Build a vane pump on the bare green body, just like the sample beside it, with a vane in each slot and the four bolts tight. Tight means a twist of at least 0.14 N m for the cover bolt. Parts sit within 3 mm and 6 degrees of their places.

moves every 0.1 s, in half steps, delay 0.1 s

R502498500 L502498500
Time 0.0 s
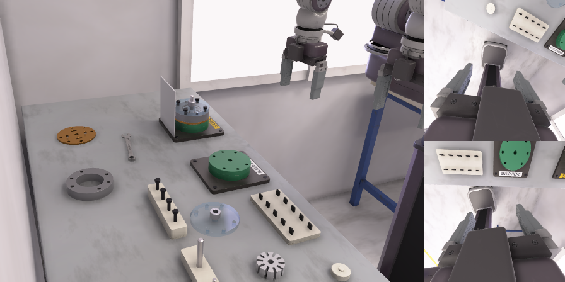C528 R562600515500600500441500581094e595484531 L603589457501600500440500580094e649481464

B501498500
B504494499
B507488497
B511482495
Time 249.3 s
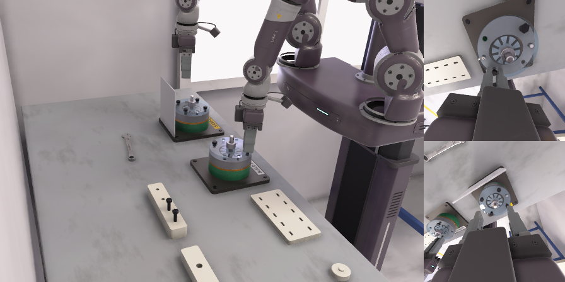C528 R486619587500600500492500600056e531509580 L535646515500600501512499599012e561524505

L502498500498612500500
L502498500498610502500
L502498500500610502500
L502498500498612502500
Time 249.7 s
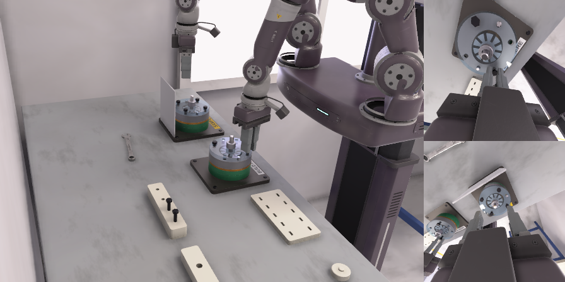C528 R486619587500600500492500600056e531509580 L535646515500600501581500558012e561524505

L502498500498612502500
L502498500498612502500
Re498500500 L502498500498612502500e508504497
L502498500500610502500
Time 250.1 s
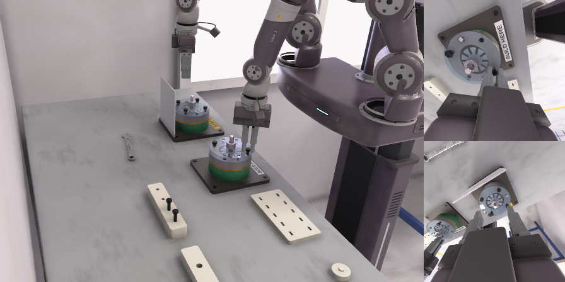C528 R486619587500600500492500600056e531509580 L535646515500600500597500478012e561524505

L502498500500608502500
L502498500498610502500
L502498500498610502500
L502498500500596502500
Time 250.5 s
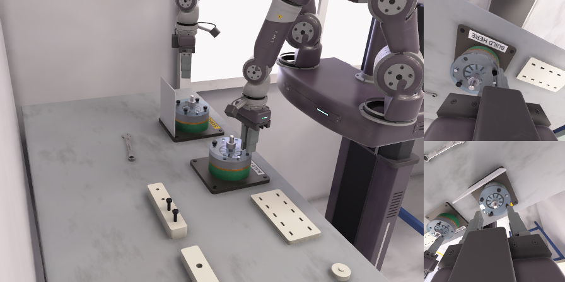C528 R486619587500600500492500600056e530509580 L535646515500600500550500413012e562525505

L502498500500578500500
L502498500500558500500
L502498500500542502510
L502498500500522502508
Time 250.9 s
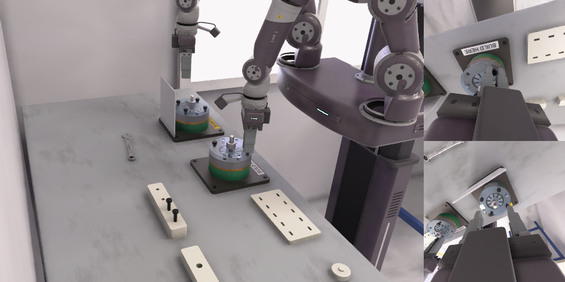C528 R486619587500600500492500600056e530509580 L535646515500600501498501400012e562525505

L504500499500508500500
hold
L504498497500496500500
L504498497500484500500
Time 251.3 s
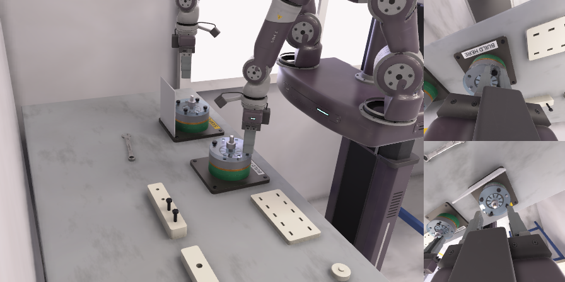C528 R486619588500600500492500600056e530509580 L535646515500600501492501400020e562525505

L502498500500466500500
L502498500500440500500
L502498500500418500500
L504500499502402500500
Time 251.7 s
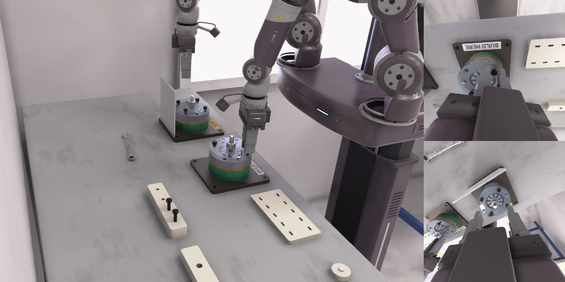C528 R486619588500600500492500600056e530509580 L535646515500600500525500403020e562525505

L504500499502394500500
L502498498500392500500
L502498498500392500500
L504498499502392500500
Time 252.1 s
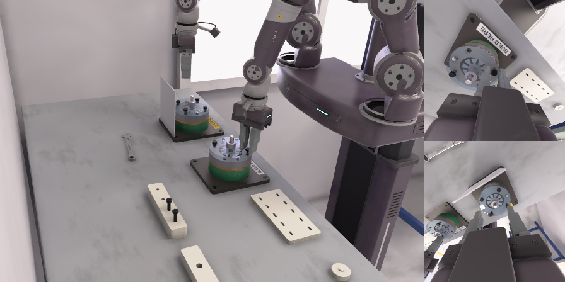C528 R486619587500600500492500600056e530509580 L535646515500600500591500459020e562525505

L504498499502390500500
L502498500502388500500
L502500500502390498500
L502500500502390498500
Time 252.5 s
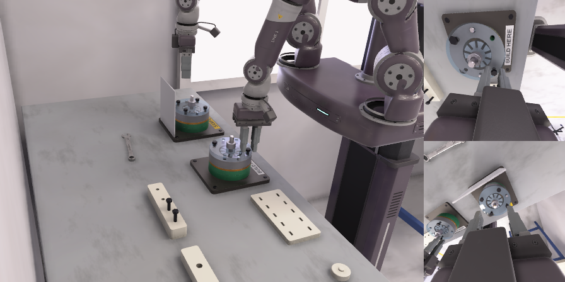C528 R486619587500600500492500600056e530509580 L535646515500600501592500540020e562525505

L502498498500392500500
L504498497500390500500
L504498499502390500500
L502498500502390500500
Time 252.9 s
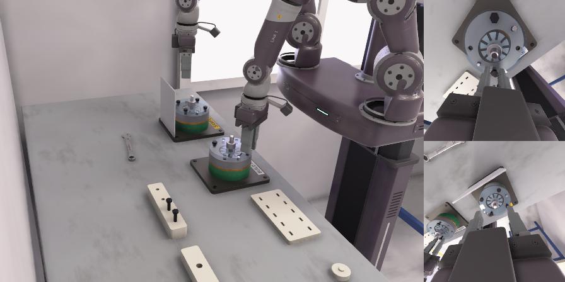C528 R486619587500600500492500600056e530509580 L535646515500600500534500594020e562525505

L502498500502390500500
L502500500502390500500
L502500500502390500500
L502498500502390500500
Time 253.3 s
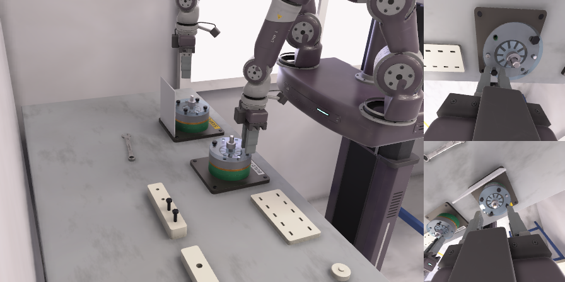C528 R486619587500600500492500600056e530509580 L535646515500600501463499593020e562525505

L504498499502392500500
L504498499502390500500
L502498500502390498500
L502498498500392498500
